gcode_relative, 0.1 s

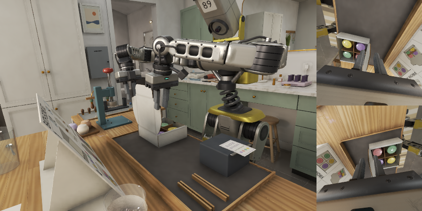R 496 -179 194, 0 19 -98, -100 -1 0, 24. L 495 54 194, 0 -19 -98, 100 0 0, 26. Base. Camera 862 592 363, -53 -81 -25, -82 56 -6

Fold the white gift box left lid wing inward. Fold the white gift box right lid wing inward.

G4 P0
